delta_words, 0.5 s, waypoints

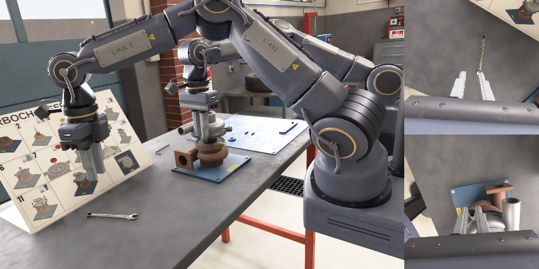R -27 257 793, 0 100 0, -73 0 68, 14. L -264 256 579, 0 100 1, 21 -1 98, 22. Base. Camera 394, -3 32 95, 100 10 0

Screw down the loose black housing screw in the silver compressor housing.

R right 7 near 1 ccw 65 L right 0 B500500500
